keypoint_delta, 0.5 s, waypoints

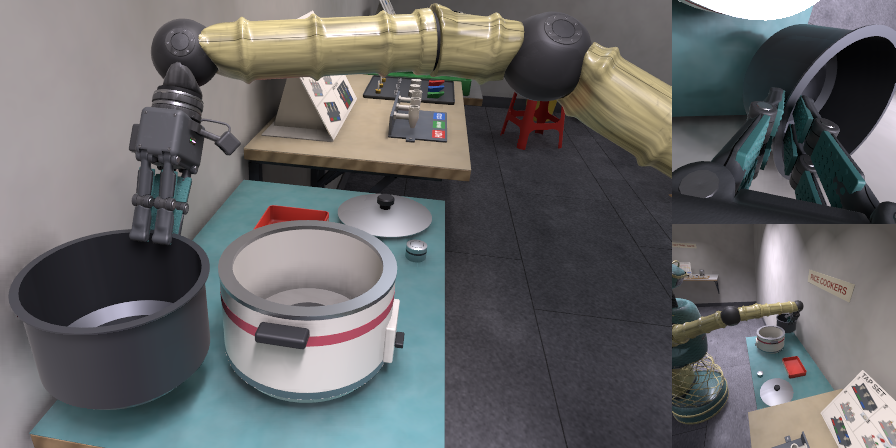R -216 334 598, -11 84 -54, -16 -55 -82, 12. Camera 545, 2 47 88, 100 -3 0

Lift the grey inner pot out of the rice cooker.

R501579501498492488502505509
